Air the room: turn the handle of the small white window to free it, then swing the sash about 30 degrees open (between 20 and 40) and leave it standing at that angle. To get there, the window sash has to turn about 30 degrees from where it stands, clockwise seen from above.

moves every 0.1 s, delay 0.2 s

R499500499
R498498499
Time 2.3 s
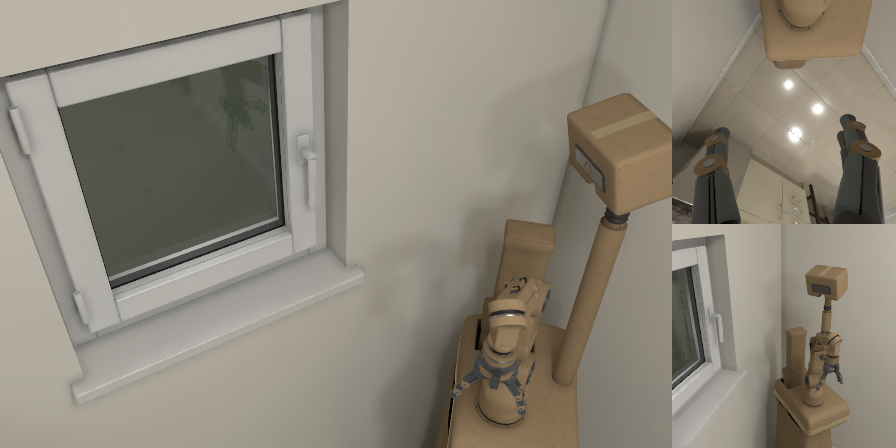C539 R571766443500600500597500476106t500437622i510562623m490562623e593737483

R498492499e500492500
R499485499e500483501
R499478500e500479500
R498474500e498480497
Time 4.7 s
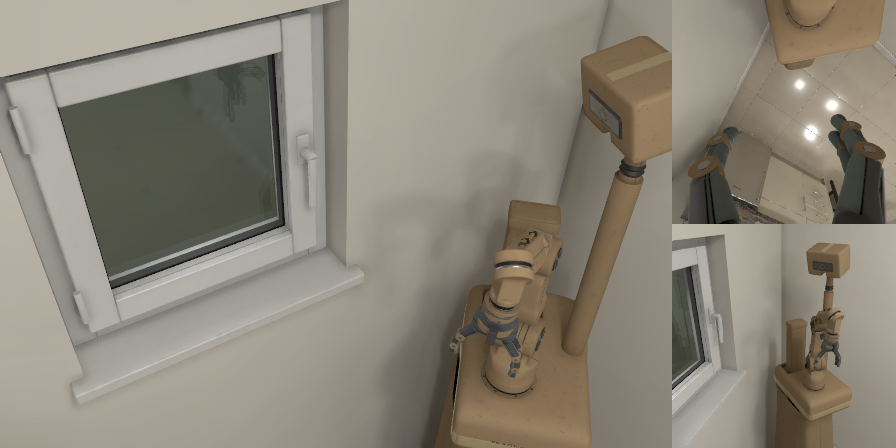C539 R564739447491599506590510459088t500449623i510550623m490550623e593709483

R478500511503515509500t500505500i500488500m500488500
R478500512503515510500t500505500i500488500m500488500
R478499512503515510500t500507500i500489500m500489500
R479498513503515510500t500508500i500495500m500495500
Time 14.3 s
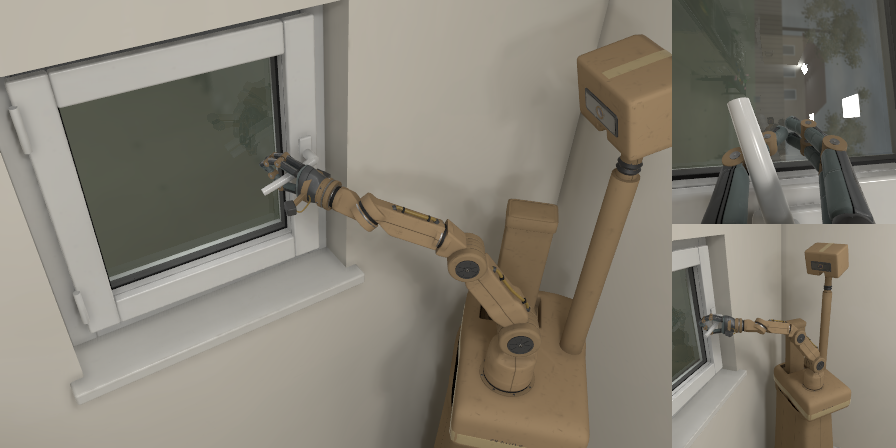C539 R466688524414486549511401490000t500497620i510508623m490508623e564719489

R505487500492498512500t500504499
R505489502493499511500t500503499
R506491501494500509500t500502500
R505494499496500505500
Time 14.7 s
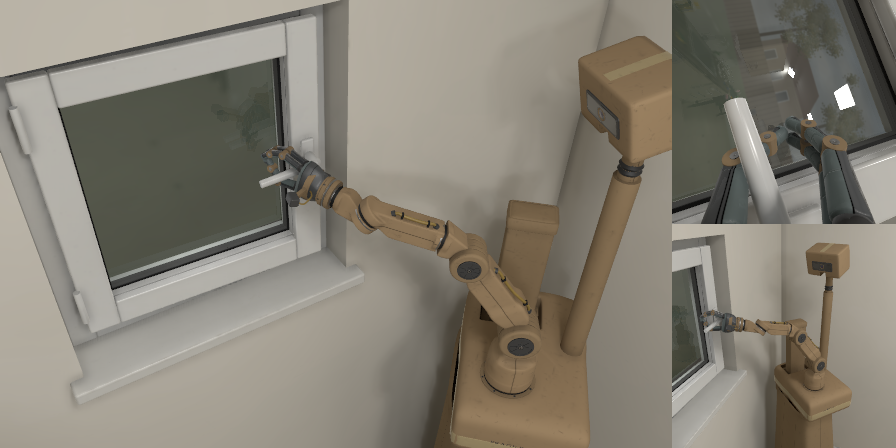C539 R467683523416475548529404501000t500496620i510508623m490508623e564719490

Rt500503500
hold
R504499499t500504499
Rt500504499
hold
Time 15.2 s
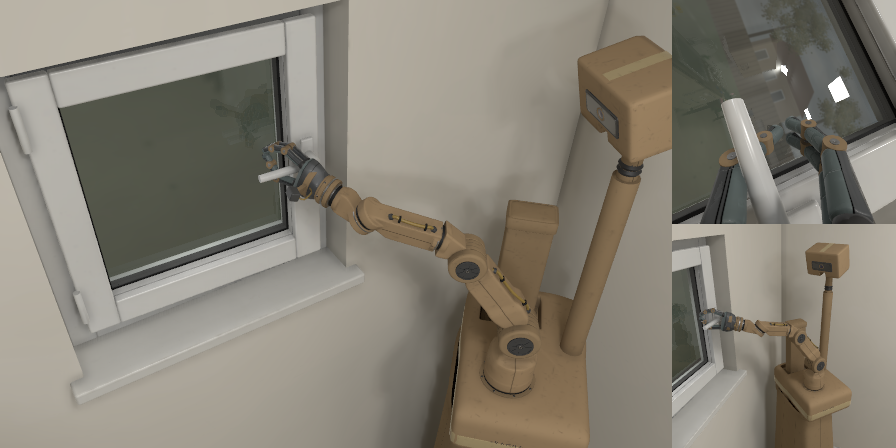C539 R467681523418472549534406503003t500491622i510508623m490508623e563719490

R505500497
R508500490500501500500
R511500481502502500500
R514500472504503501500
R515500467504504501500
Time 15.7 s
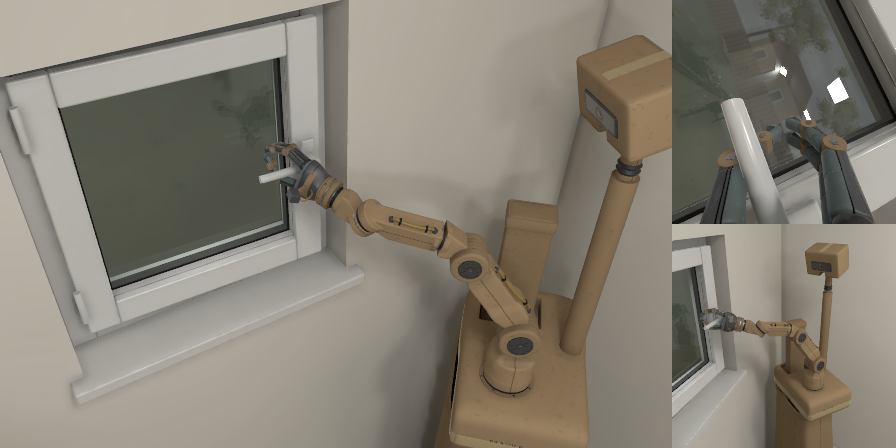C539 R470681519419469550536407500003t500491622i510508623m490508623e566717488

R515500464505505501500
R513500463506505501500
R511499462506505501500
R509499461506505501500
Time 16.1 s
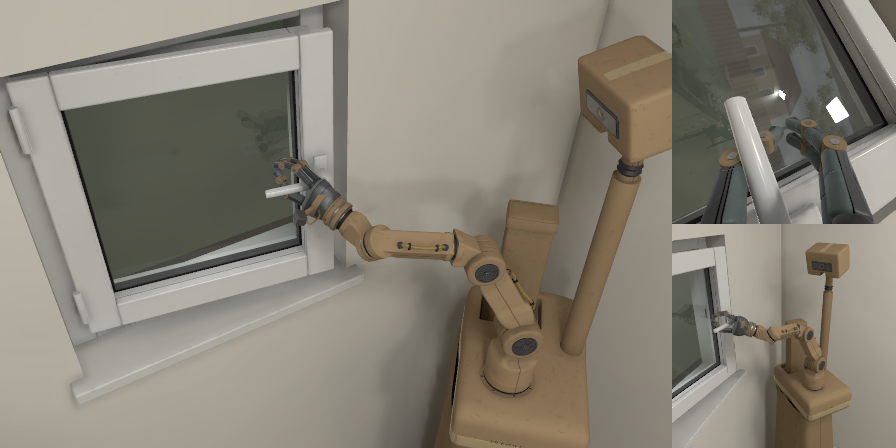C539 R475681506423463552538408490001t500493622i510508623m490508623e570715483

R507499460507505501500t500502500
R506499460507505500500t500501500
R504498461507504500500
R502498463507504500500t500501500
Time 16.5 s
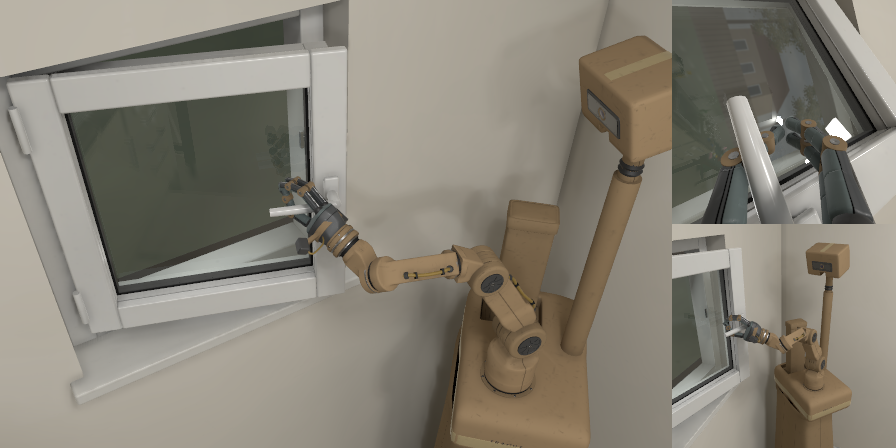C539 R478680489428456554538410478000t500493622i510508623m490508623e568717476

R501499468506504499500t500499500
R500499473505503499500
R499499478504503500500
R498500484503502500500
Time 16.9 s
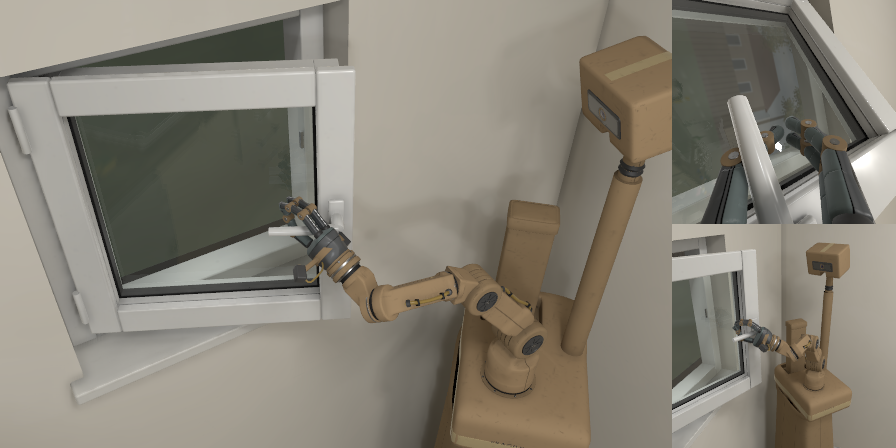C539 R479680476431452554536413467002t500492622i510508623m490508623e563722469

R499500491
Rt500499500
R499500499
hold
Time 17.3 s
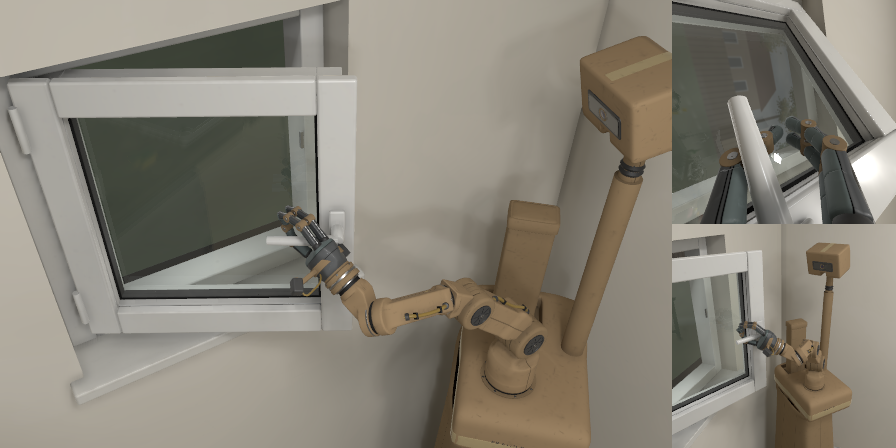C539 R479679472432450554535413465002t500491622i510508623m490508623e560725466

hold
R500501501t500497500i500503500m500503500
R500503502t500492500i500508500m500508500
R499503502t500487500i500514500m500514500
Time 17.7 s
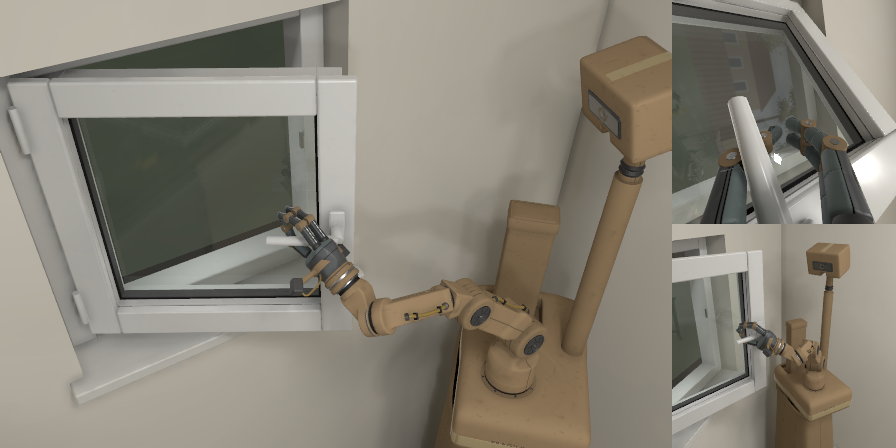C539 R478680472432450554535413464004t500490622i510508623m490508623e561725466

R499503502t500483500i500517500m500517500
R500504501t500482500i500519500m500519500
R500504501t500485500i500516500m500516500
R500503500t500490500
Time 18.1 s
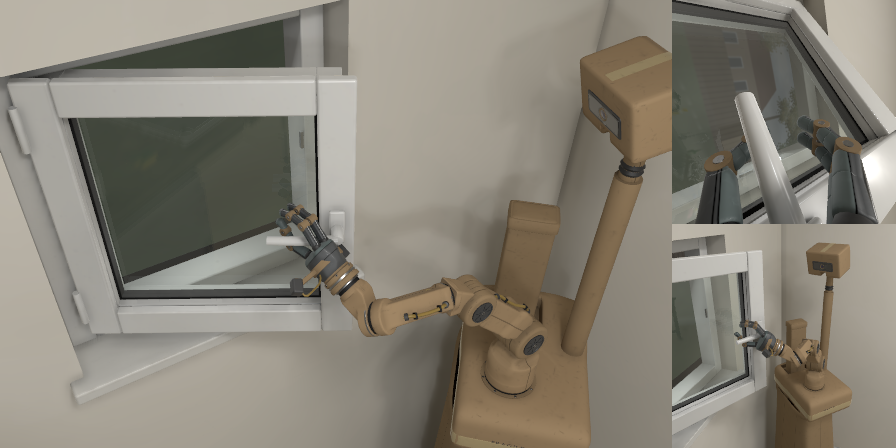C539 R478681473432450554536414465038t500473622i510525623m490525623e562724467

R500503498
R501504497
R501504496
R501505495
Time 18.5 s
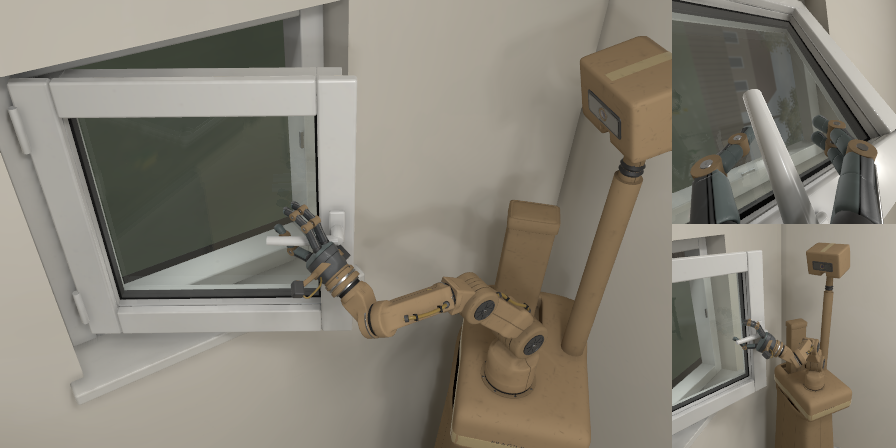C539 R479683473432450554536413465057t500464622i510535623m490535623e562723468

R501506493
R502507491
R503509489
R504512487
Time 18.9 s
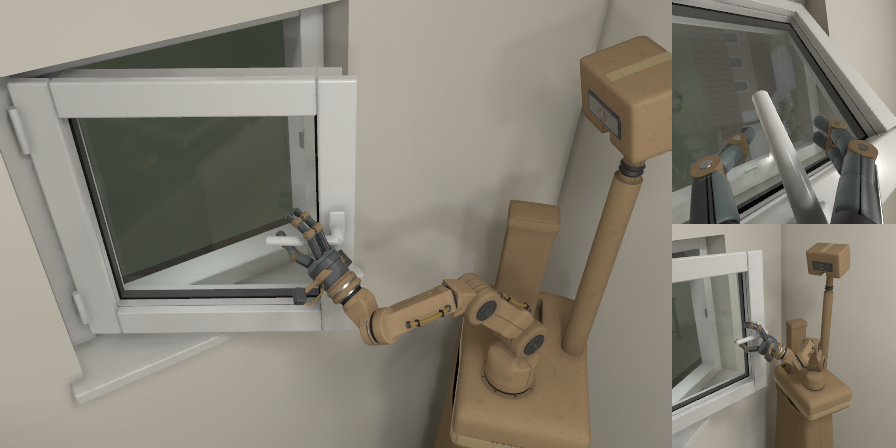C539 R480685470432450554535413465058t500463622i510535623m490535623e563723467

R505515484
R507519478
R508523474
R509525472
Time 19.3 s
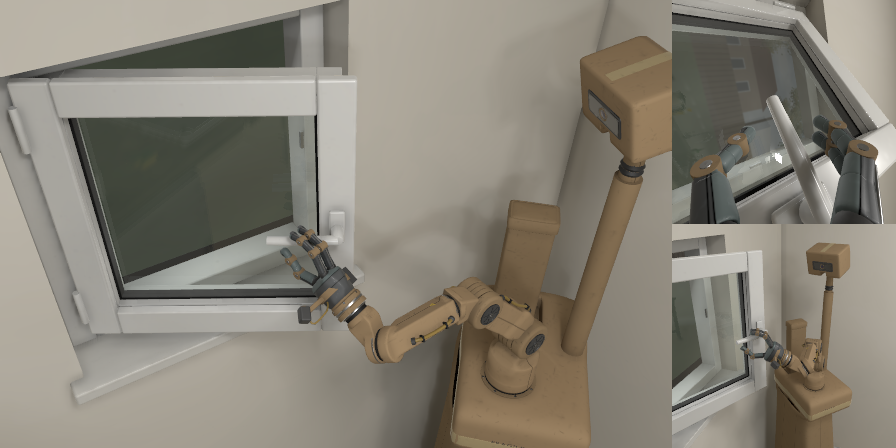C539 R482692463432450554536414464058t500463622i510536623m490535623e564724464

R509525472
R508521476
R506516482
R502509490
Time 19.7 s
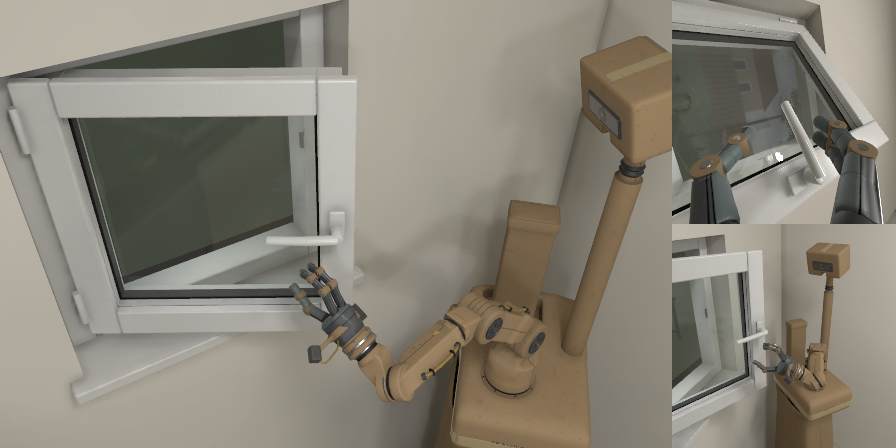C539 R487702451432450554536414464058t500463622i510536623m490536623e564728457

R500503496
hold
hold
hold
hold
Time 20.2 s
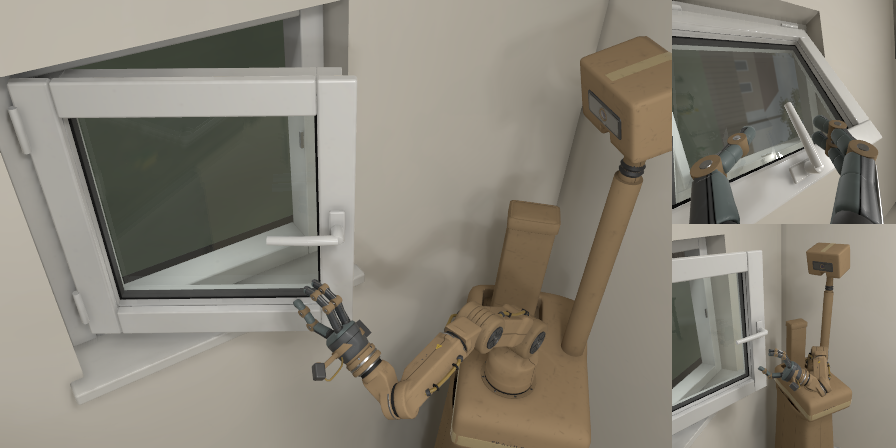C539 R487704449432450554535414464058t500463622i510536623m490536623e564729455

R499500501
hold
hold
hold
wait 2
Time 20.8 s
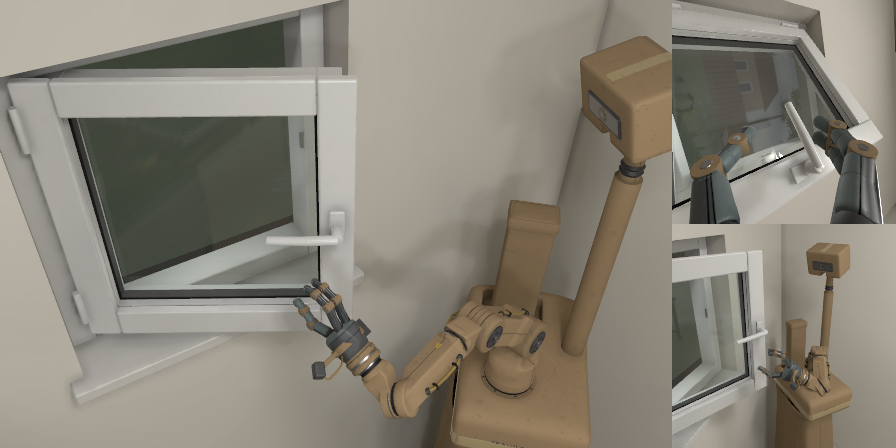C539 R487704449432450554535414464058t500463622i510536623m490536623e564729456

hold
hold
hold
hold
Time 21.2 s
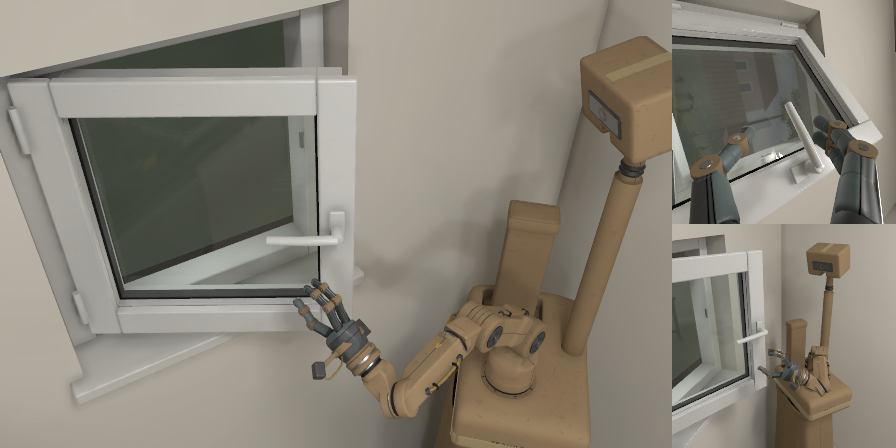C539 R487704449432450554535414464058t500463622i510536623m490536623e564729456

hold
hold
hold
hold
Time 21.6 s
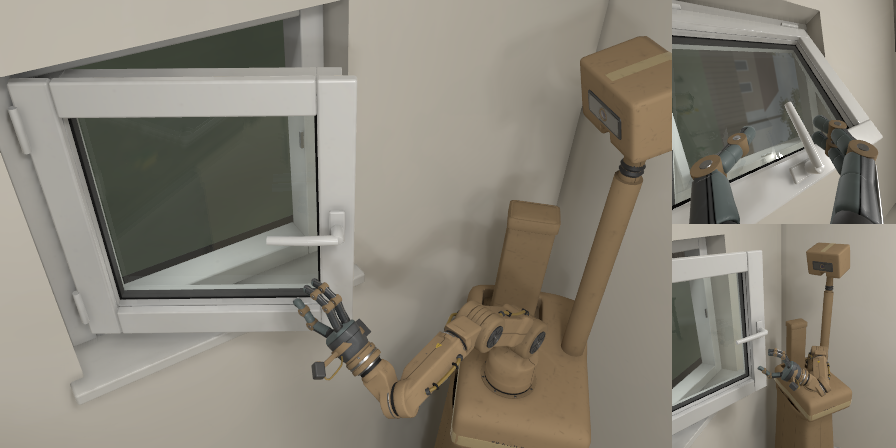C539 R487704449432450554535414464058t500463622i510536623m490536623e564729456

done
